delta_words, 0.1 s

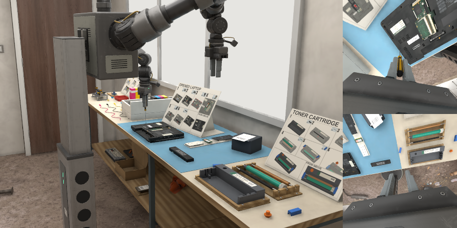R 194 216 1611, 0 100 0, 48 0 -88, 30. L -164 500 2269, 1 100 0, -37 1 -93, 14. Base. Camera 1457, 0 24 97, 100 0 0

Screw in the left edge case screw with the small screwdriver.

R away 1 L right 1 down 2 near 1 cw 27 tipleft 1 close 14 B500500500
